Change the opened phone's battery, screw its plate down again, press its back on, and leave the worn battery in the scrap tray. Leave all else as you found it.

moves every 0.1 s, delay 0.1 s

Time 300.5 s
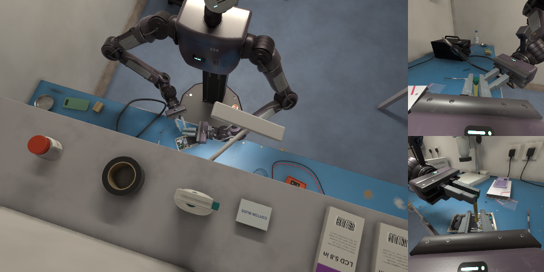C573 R471841358536532413408500461020e387780444 L471832354402519511512505599013e600799388

L501500502
R501499502 L501497503499500500500
R500499501 L501495501498500501500
R498500495e499497494 L498495494
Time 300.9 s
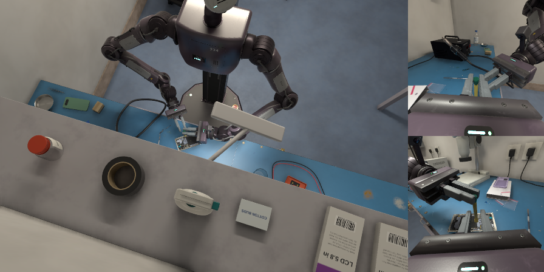C573 R471841358536533413408500461020e386780444 L471831354402519510512506599013e600799388

R496500488 L495497489
R494499485 L494498486
R494500487 L495499486
R496499491 L496500490
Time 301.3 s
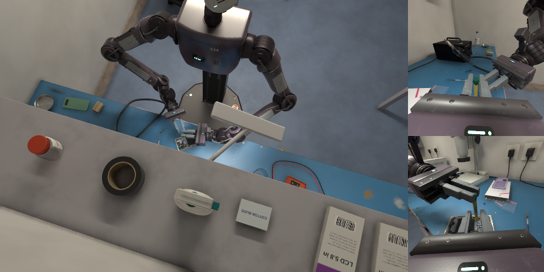C573 R468841352536532413408500462020e386778441 L469831348402519511512507599013e597799385

R499499495 L498500496
L500500499
hold
hold
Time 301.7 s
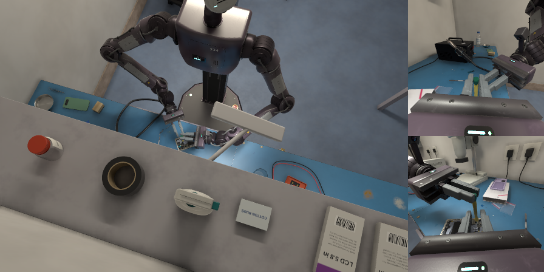C573 R468841350536532413408500462020e386778441 L468831347402519510512507599013e596799384

hold
hold
hold
hold
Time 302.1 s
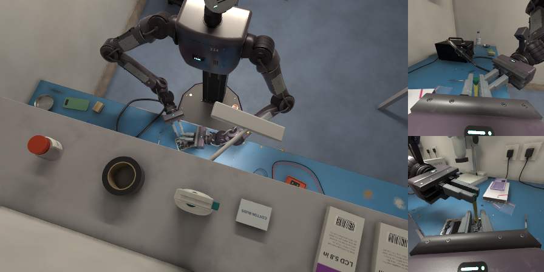C573 R468841350536532413408500462020e386778441 L468831347402519510512507599013e596799384

hold
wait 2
L501501501
hold
L500501501
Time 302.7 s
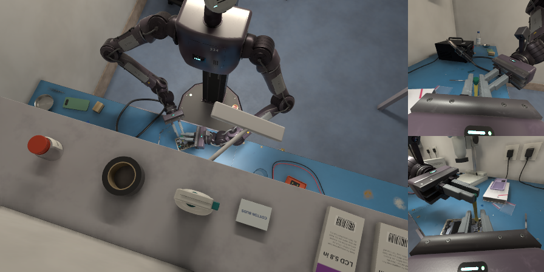C573 R468841350536532413408500461020e386778441 L468831347402519510512507599013e596799384

L500501500
hold
hold
hold
hold
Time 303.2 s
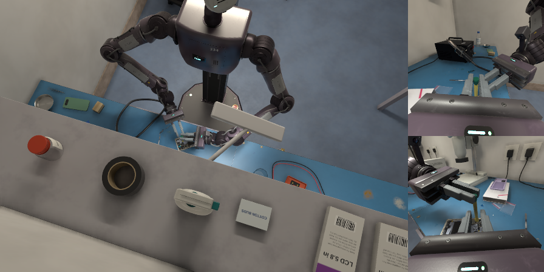C573 R468841350536532413408500461020e386778441 L468831346402518511512507599013e595799384

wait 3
R501500500
R502500497 L501503501
R503501492 L501505501
R500501489501499497500 L502506502
R498501487502499495500 L502506503
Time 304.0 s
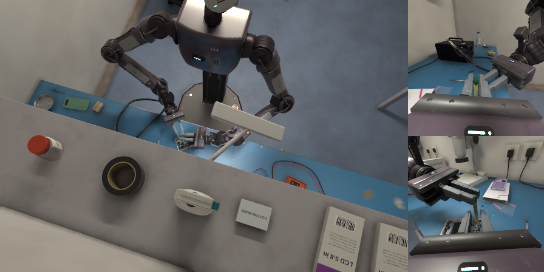C573 R469841348537532413408500461020e387779439 L468831346402517510512507599013e595799384

R501502481 L501507503500500498500
R506503474
R508504471500501500500
R509504473500501501500e511509478
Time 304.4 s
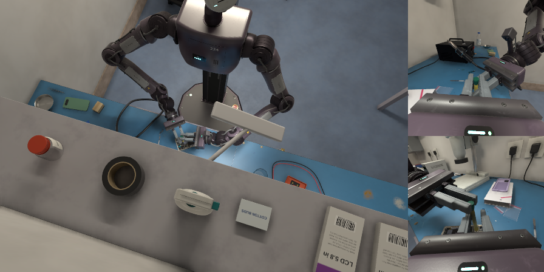C573 R471842339540532414409505460021e390782433 L468832346402517510511508599013e595800384

R511502486498501505500 L502507502
R513501501497501509500 L502506500
R507498517498500507500
R496496525 L502507501
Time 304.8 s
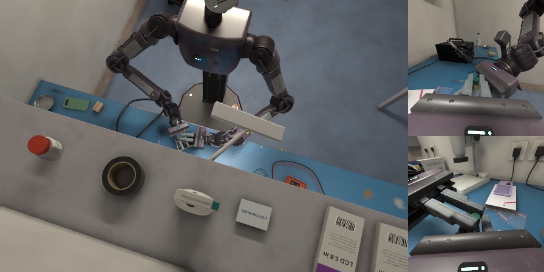C573 R475843336535533412408495461021e392785430 L468832346402517511512507599013e595800384

R492495531
R491495528500500499500
R488496515501500494500 L500507502
R487498500503500491500 L501507504
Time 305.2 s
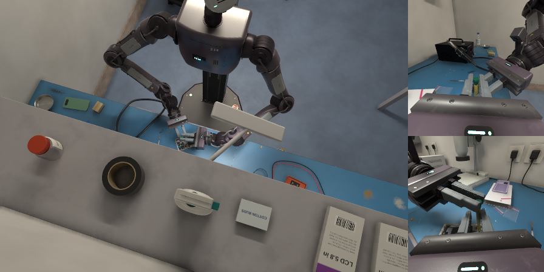C573 R471842346536533413408497461021e388781437 L468832346402517511512507599013e595800384

R494501485503500494500e498495492
R505503477 L501508503
R508504472500498500500 L502508503
R510504475499495501500
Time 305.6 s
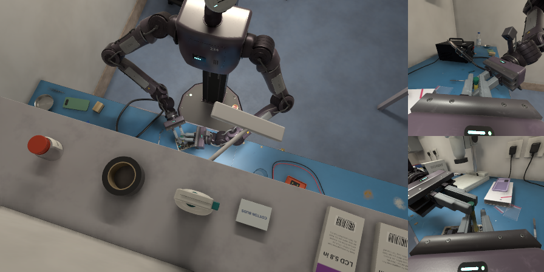C573 R472842338541532415409505459021e389781432 L468832346402517510511508599013e595800384

R514502488497493505500 L502508502
R516501501496492509500 L502508501
R512499509497493507500 L502508500
R502498510499496502500 L501508500
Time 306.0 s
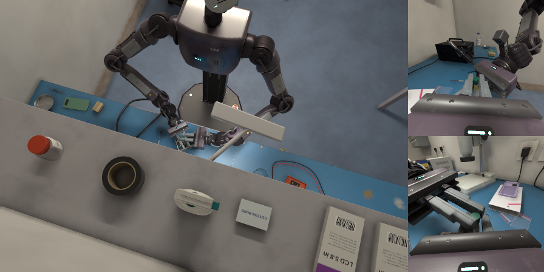C573 R477843336546533417413496450021e390782429 L468832346402516511512507599013e595800384

R499497512 L501508499
R498498513500499500500
R499498513 L501508498
R499499512500500500500
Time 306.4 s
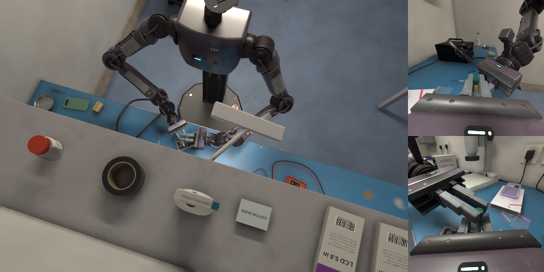C573 R475842340547532418415495448022e388780432 L468832346402516511513507599013e595800383

R499499510500505500500 L500508498
R499498508500511500500e505509502 L500508498
R500498507500514499500e509513500
R500499508500513499500
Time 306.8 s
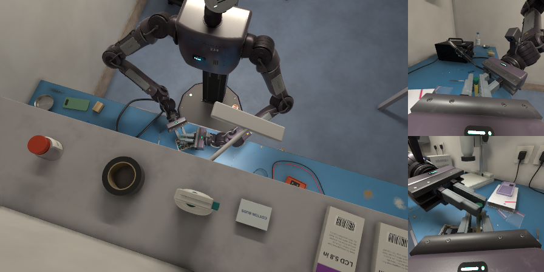C573 R473842342535532412408495461021e390783433 L468832346402516512513507599013e594800383

R499500509500504500500 L501507501
R498499510500495500500 L501507504
R492498518501495497500 L500504504
R486496524502498495500 L500502503
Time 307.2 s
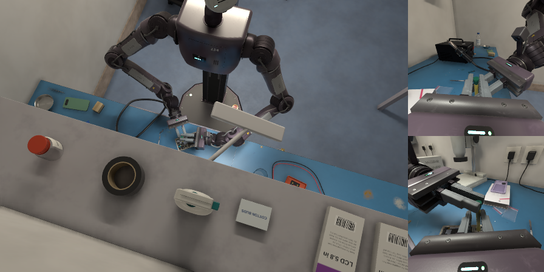C573 R472842345535532412408496462020e388781436 L468832346402517510512508599013e595800384

R489497518
hold
hold
hold
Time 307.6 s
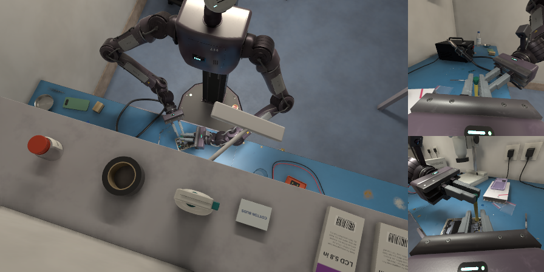C573 R468841351537532413408500461020e386778440 L468832346402518510512508599013e595800384

hold
hold
hold
hold
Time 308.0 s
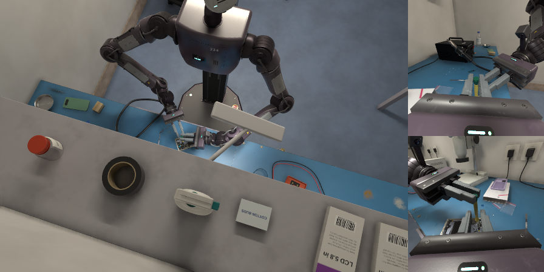C573 R468841350537532413408500461020e386778440 L468832346402518510512508599013e595800384

R501499501 L502498503499501499500
R501499503 L502496505498501500500
R497500506 L497495506
R492500508 L492497509
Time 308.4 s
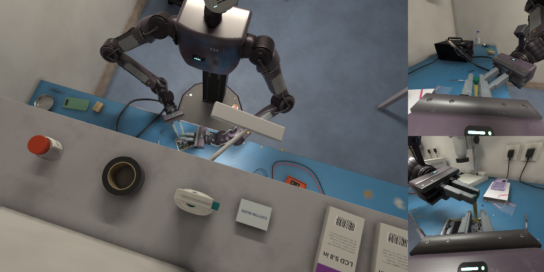C573 R468841351537532413408500461020e386778441 L468831347402518511513509599013e596799384

R488499509 L488498510
R487499510 L487498510
R490500508 L490499508
R495500505 L495501505
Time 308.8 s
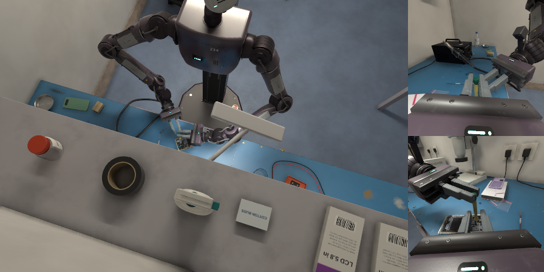C573 R463841355537532413408500461020e384774445 L463831351402518511513509599013e593801385

hold
hold
L501500501
R500499501
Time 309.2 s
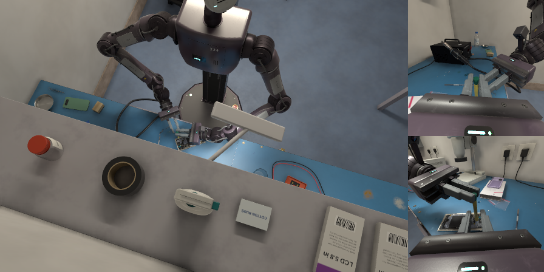C573 R462841355537532413408500461020e383774445 L462831352402518511513509599013e593802385

hold
hold
hold
hold
hold
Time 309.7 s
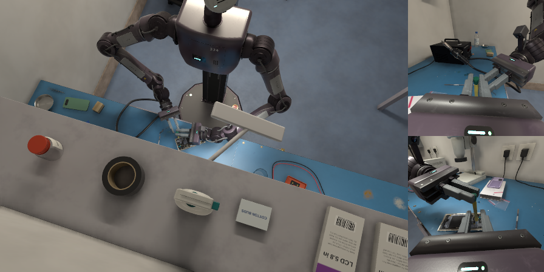C573 R462841355537532413408500461020e383774445 L462831352402518511513509599013e593802385

L500501501
hold
L501501501
hold
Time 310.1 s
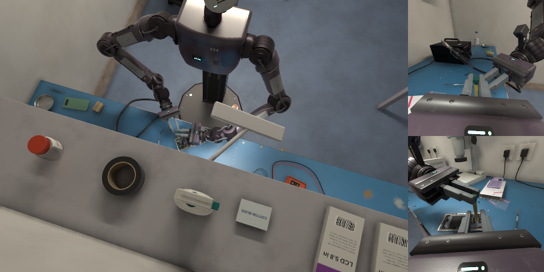C573 R462841355537532413408500461020e383774445 L462832352402518511513509599013e592802385

R501500501
hold
hold
hold
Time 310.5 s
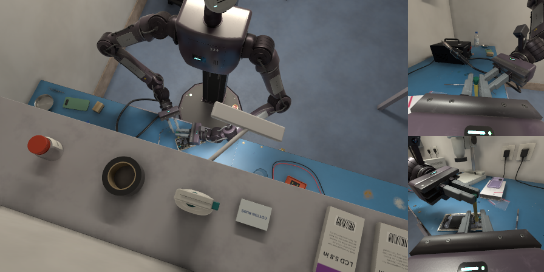C573 R462841355537532413408500461020e383774445 L462832352402518511512509599013e592802385

hold
hold
hold
hold
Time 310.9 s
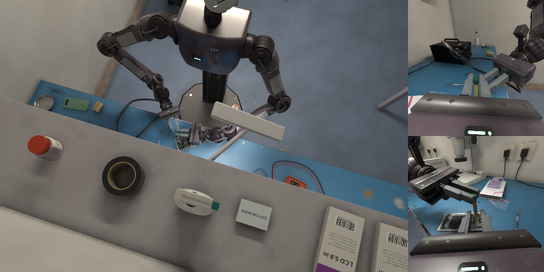C573 R462841355537532413408500461020e383774445 L462832352402518511512509599013e592802385

R503500496 L501503500
R504500492500500499500 L502505500
R501501489501500497500 L502506501
R497502487502500496500 L501506502
